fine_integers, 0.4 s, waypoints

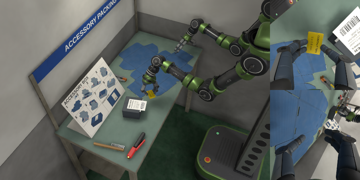R 608 -231 928, 28 83 -47, -26 54 80, 51, tips 0 -35 145, 12 34 147, -12 34 147. L 616 198 913, -9 9 -99, 60 80 1, 34, tips 0 23 144, 12 -27 147, -12 -29 146. Base. Camera 114 1199 2259, 34 -55 -76, -88 -47 -5
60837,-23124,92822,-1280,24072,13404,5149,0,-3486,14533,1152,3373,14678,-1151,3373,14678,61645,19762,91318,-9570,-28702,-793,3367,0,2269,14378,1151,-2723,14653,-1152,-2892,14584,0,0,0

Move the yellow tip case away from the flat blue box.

60762,-23088,92904,-1302,23993,13407,5221,0,-3575,14562,1151,3392,14675,-1151,3392,14675,52936,27582,91318,-10193,-29508,-1345,1930,0,-308,13283,1152,166,13560,-1152,-1224,14081,-16,-42,-6
